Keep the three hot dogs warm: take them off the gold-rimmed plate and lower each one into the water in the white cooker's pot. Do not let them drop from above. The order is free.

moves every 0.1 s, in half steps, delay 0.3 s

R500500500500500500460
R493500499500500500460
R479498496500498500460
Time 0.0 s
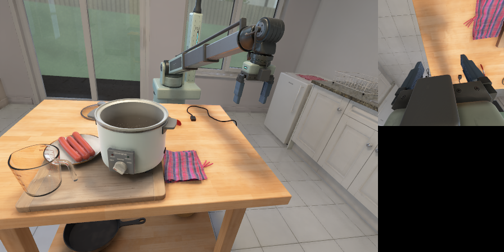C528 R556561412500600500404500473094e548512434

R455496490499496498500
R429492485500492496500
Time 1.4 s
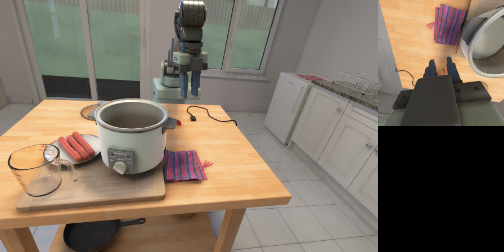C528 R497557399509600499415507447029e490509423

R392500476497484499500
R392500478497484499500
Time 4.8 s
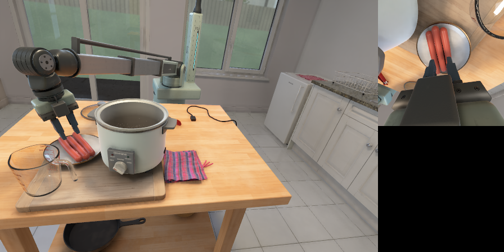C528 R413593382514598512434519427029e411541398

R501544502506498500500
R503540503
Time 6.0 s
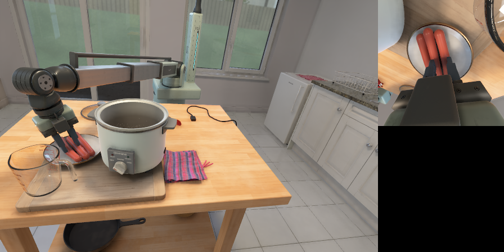C528 R411604380515598517436522427029e410552394

R496514495484500515500
R497516499483500516500
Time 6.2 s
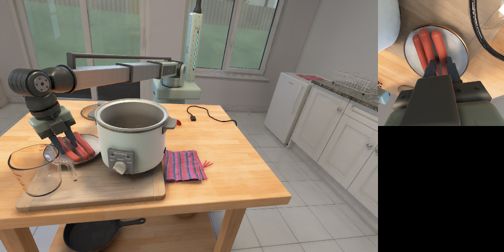C528 R410605379514598516436522427029e409552393

R501516502482500514500
R500510500488500509500
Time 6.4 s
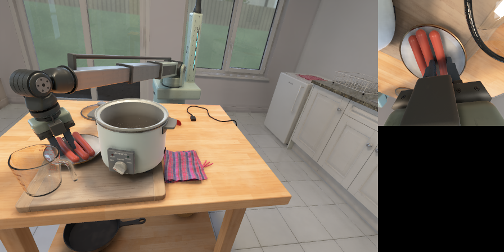C528 R409606378511599513435517426029e410553394

R502504499495500504500
hold
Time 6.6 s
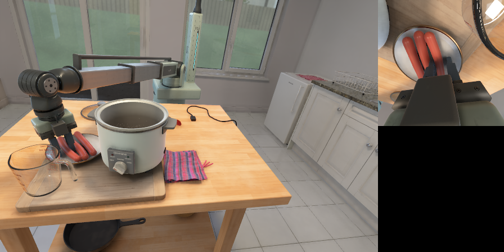C528 R409608378504600505434507425029e413554400

hold
R500504500502500499497
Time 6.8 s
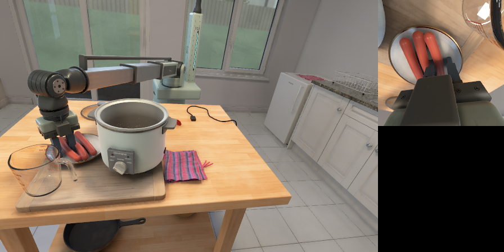C528 R409608378502600502434502425029e414554401

hold
R500506500
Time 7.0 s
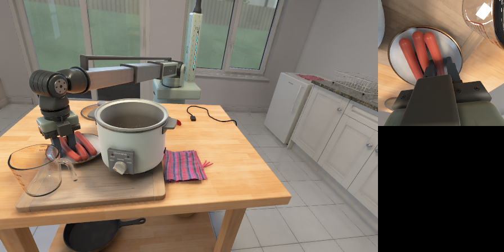C528 R409608378501600501434501425029e415554401

R500506500500502500496
hold
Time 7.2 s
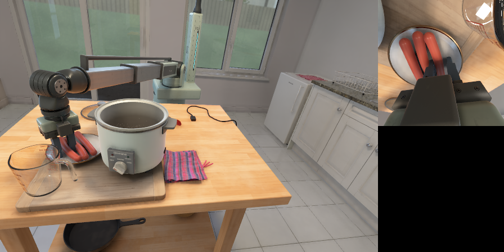C528 R409608378501600501434502425029e415554401

R500506500502500499497
hold
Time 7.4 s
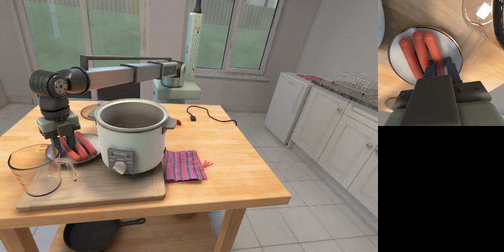C528 R409608378501600501434501425029e415554401

R501506502501500497497
hold
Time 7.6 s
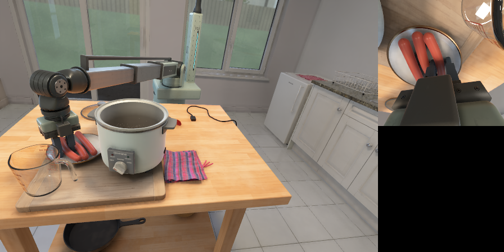C528 R409608378501600501434501425025e415554401

R501504502502500499497
R502496499
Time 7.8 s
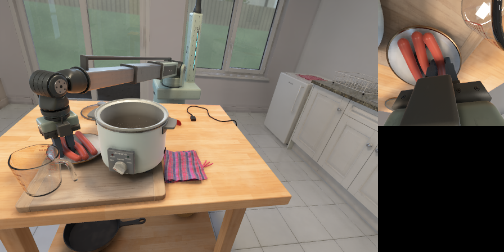C528 R409608377501600501434501425023e415554401

R502486499502500499497
R500464500
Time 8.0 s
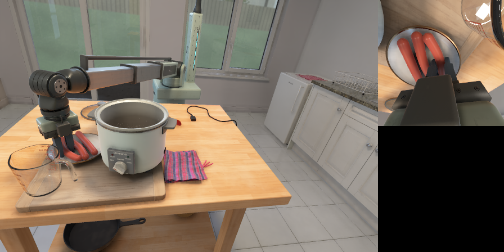C528 R409608378501600501434501425020e415554401

R500444500
R500424500
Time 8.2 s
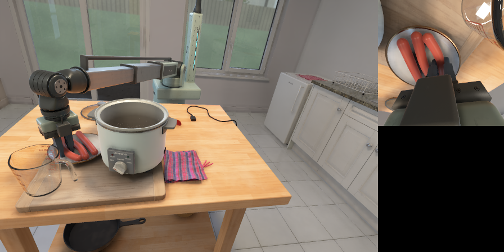C528 R409608378501600501434501425018e415554401

R500408500500500500497
R500394500500500500496
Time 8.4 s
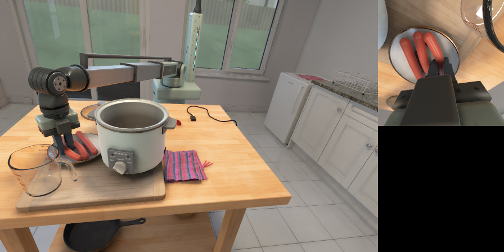C528 R409605377501600501434502425016e415551401

R500392500500500500500
R503392501
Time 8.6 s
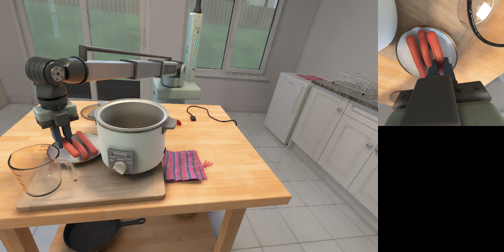C528 R409595377501600501434502425015e415540400

R507396501
R522402502
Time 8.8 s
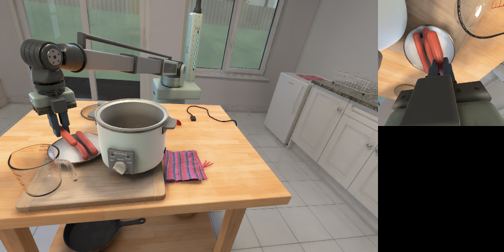C528 R409587378501600501434502425014e415535400

R540410503498500501500
R563430507
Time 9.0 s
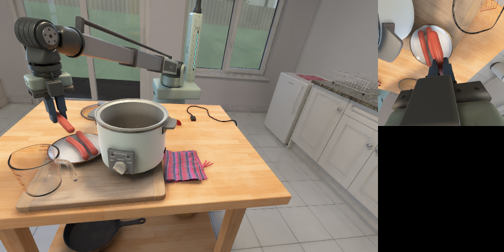C528 R409575378501600501434502425014e415524400

R580452511
R598472513
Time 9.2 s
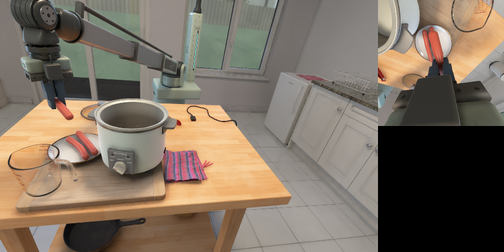C528 R411565378501600501434502425014e416515400

R602488513
R607504514498500501500
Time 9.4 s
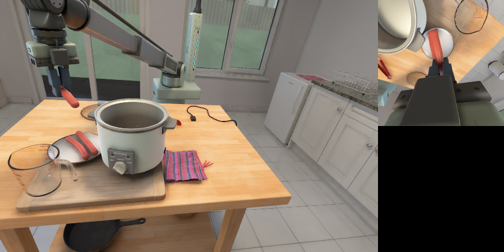C528 R419556379501600500434501425014e426505402

R605510514
R607510514500500500500
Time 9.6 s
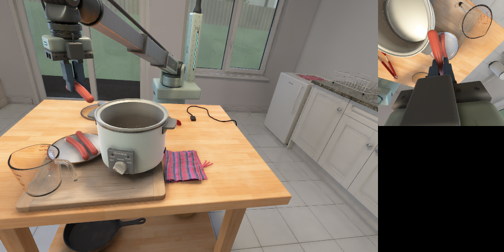C528 R427553380501600500434501425014e431504403

R603510511
R592510511
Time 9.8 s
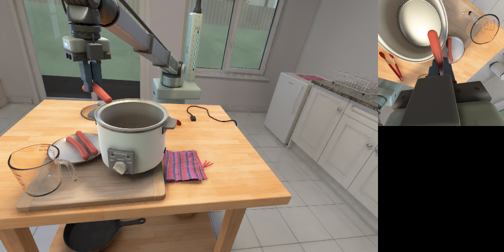C528 R438553381500600500434500425014e441505404

R577508510
R552504507
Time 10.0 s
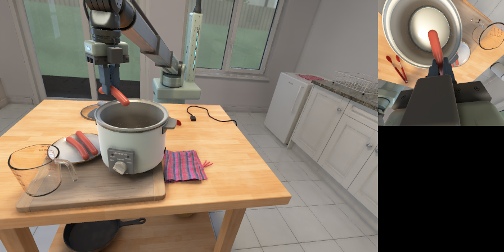C528 R449555383500600500434500425014e452506406

R532502505
R513502501
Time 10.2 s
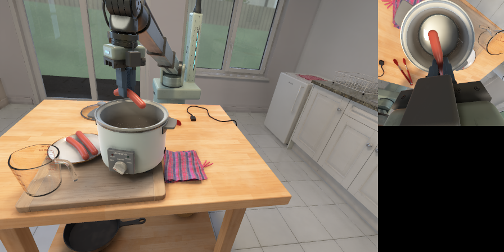C528 R459556384500600500434500425014e461507407

hold
hold
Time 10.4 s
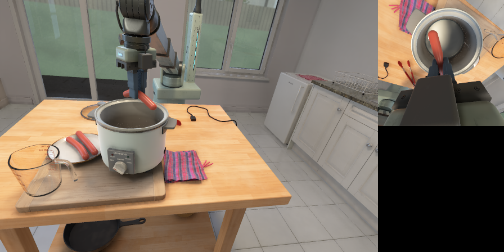C528 R466556385500600500434500425014e467507408

hold
R500500500
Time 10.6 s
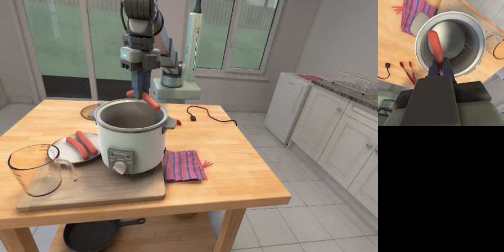C528 R467556385500600500434500425014e468507408

hold
hold
hold
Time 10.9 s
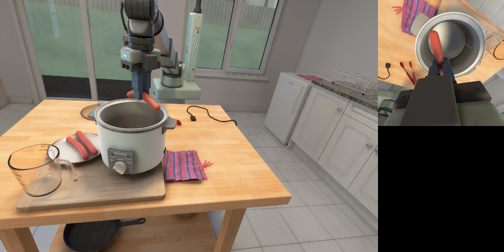C528 R467556385500600500434500425014e468507408

R498514501
R498534501
R498564501
R498588501
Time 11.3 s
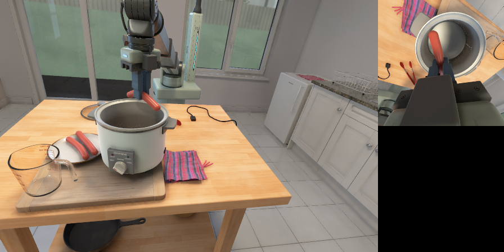C528 R467557385500600500434500425014e468508408

R498602501
R500602500
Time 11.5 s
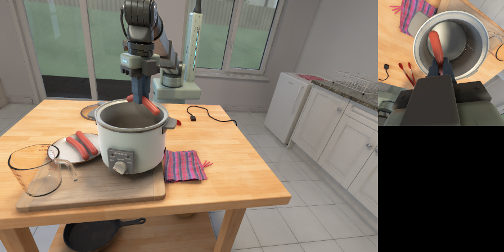C528 R467561385500600500434500425014e468511408

R500588500
R500568500
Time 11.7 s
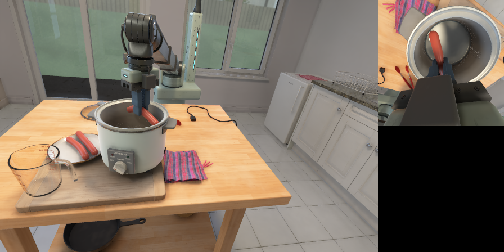C528 R467572385500600500434500425014e468519409

R500554500
R500542500
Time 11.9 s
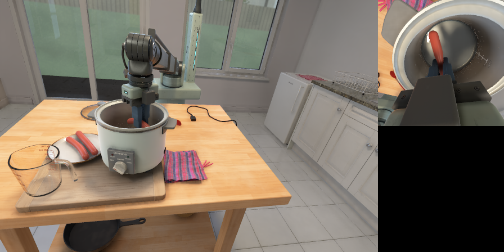C528 R467584385500600500434500425014e468533409

R500534500
R500526500
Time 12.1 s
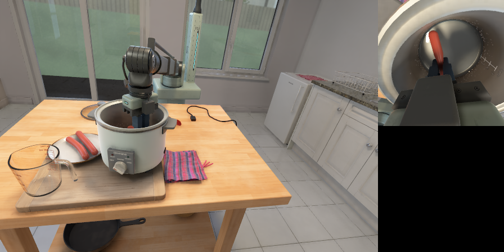C528 R467590385500600500434500425014e468538409

R500514500
hold
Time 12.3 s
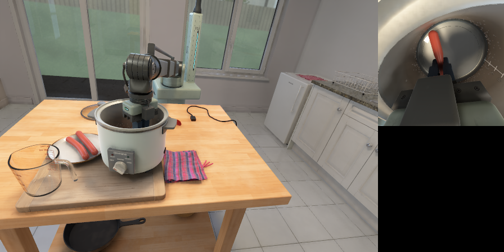C528 R467593385500600500434500425014e468540409

hold
hold
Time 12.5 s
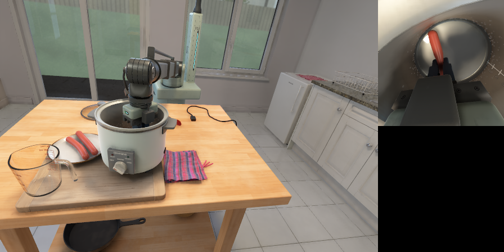C528 R467596385500600500434500425014e468543409

R500498500500500500511
hold
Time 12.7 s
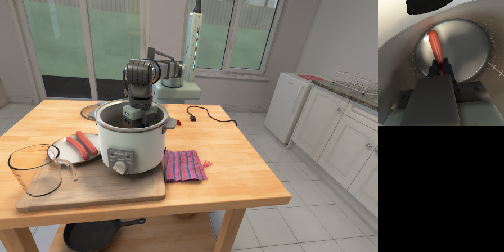C528 R467596385500600500434500425014e468543409

R500500500
hold
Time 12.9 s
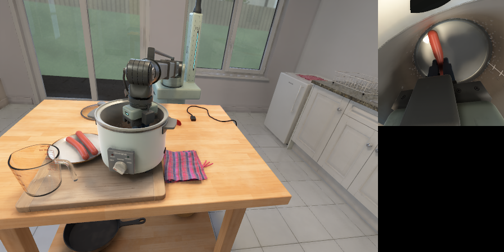C528 R467596385500600500434500425014e468543409

hold
hold
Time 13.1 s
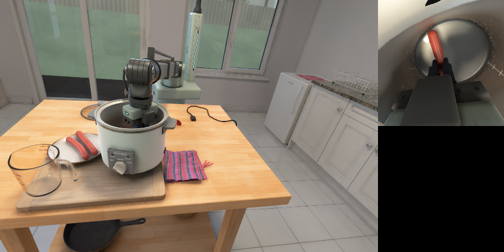C528 R467596385500600500434500425014e468543409

hold
hold
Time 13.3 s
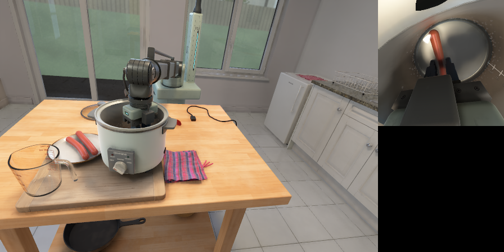C528 R467596385500600500434500425025e468543409

R500488500
R500470500500500500504
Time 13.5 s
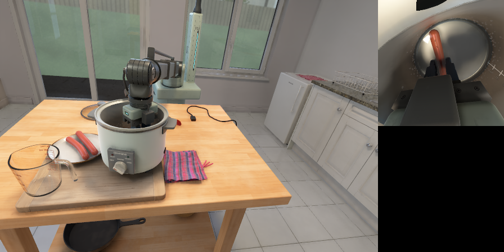C528 R467596385500600500434500425025e468543409

R500442500
R498420501
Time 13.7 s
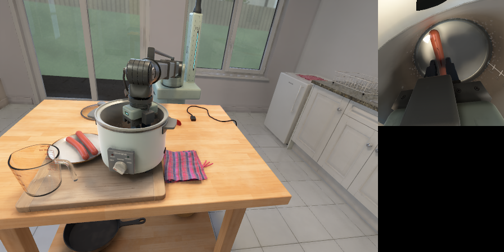C528 R467596385500600500434500425025e468543409

R492404501
R479402502
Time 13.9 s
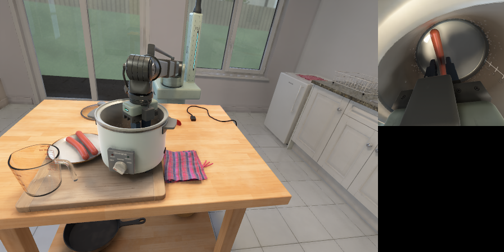C528 R467592385500600500434500425025e468541409

R458408502
R438422501502500499500
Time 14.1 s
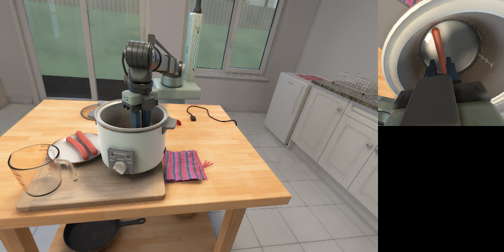C528 R467582385500600500434500425029e468533409

R416444501503500497500
R402466502504500494500
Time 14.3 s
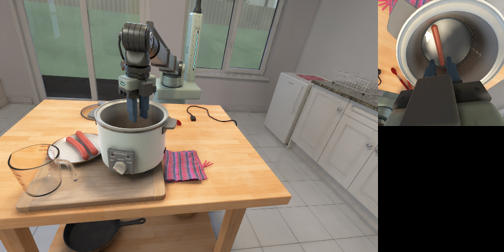C528 R462570385500600500434500425029e464520409

R394486504501500493500
R396496503499500492500
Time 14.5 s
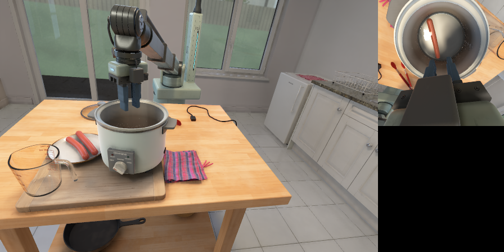C528 R457564385501600501434501425029e460516409

R391500502499500492500
R393500502499502492500
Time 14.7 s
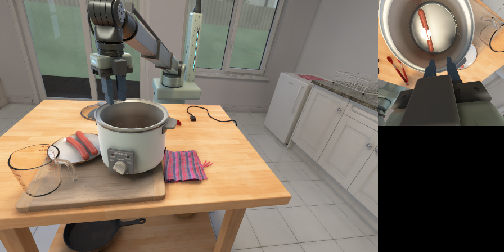C528 R443561386504600502434504425029e444512408

R406506503500502494500
R423514502500500494500
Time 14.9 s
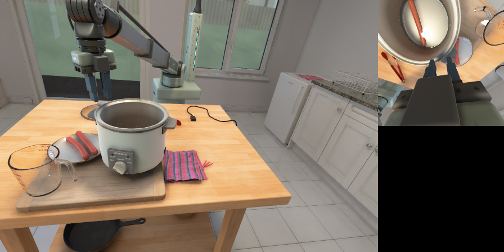C528 R435561386506600501434505425029e438512408

R453540501502500495500
R477566501506500493500
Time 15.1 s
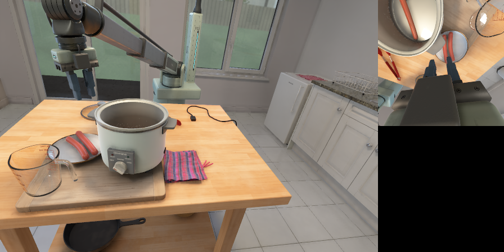C528 R424561386509600501434507426029e426512409

R504590500508500493500
R512600502510500492500
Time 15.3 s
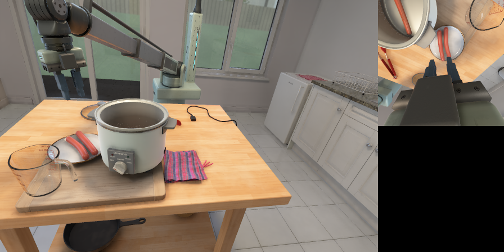C528 R416563386512599501434509425029e418513409

R513596501510500494500
R509578501509500494500
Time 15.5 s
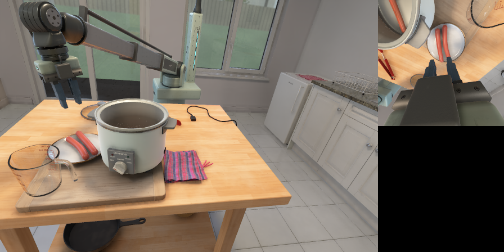C528 R415574387515599504434513426029e413524407

R509554501506498498500
R506532500
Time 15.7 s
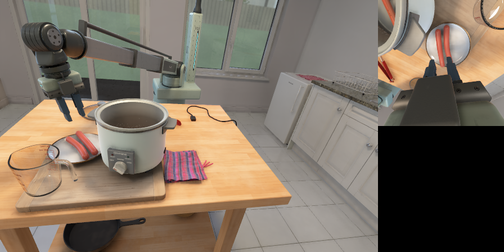C528 R416582387517598507435517426029e413529407

R502512499
R500504500
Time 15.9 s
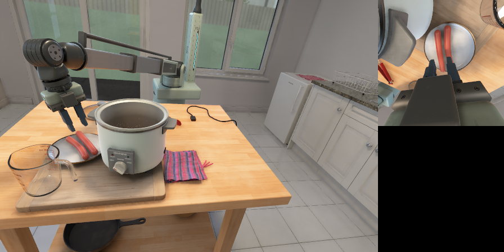C528 R417590387519598510435520427029e413537405

hold
hold
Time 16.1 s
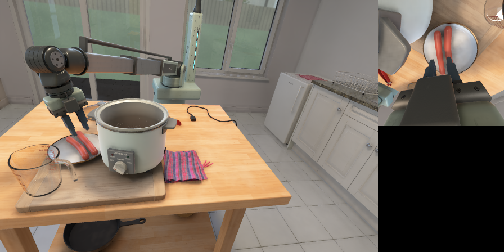C528 R418592387518598511435520426029e414541404

R499510498502500499500
R499522498
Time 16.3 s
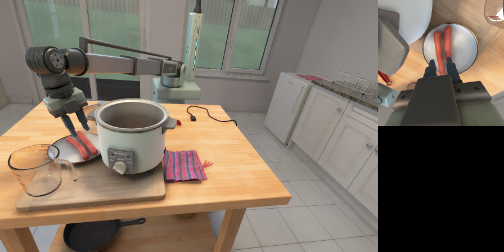C528 R418592387518598511435520426029e414541404

R501536497504500499500
R503544501
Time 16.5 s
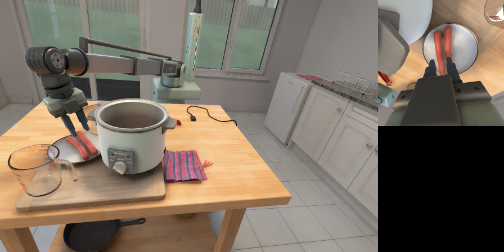C528 R418593387519598511436521426029e414542404

R504542500
R503528503
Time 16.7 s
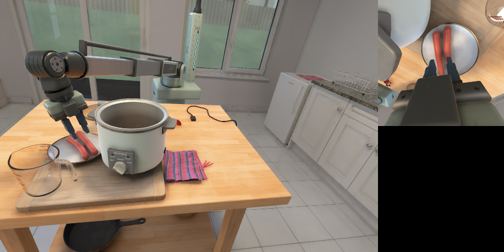C528 R418596387519597512436522427029e414545403

R503518501
R499512498
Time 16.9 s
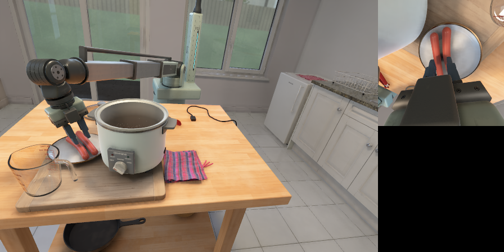C528 R418601387519597513436522427029e414548403

R495508493
R492506490
